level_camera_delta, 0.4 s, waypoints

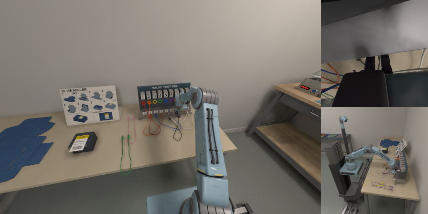R 145 626 728, -4 97 25, 99 0 16, 11. Base. Camera 671, 0 61 79, 100 0 0

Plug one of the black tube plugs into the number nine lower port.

R500499497502500500514 B500500500
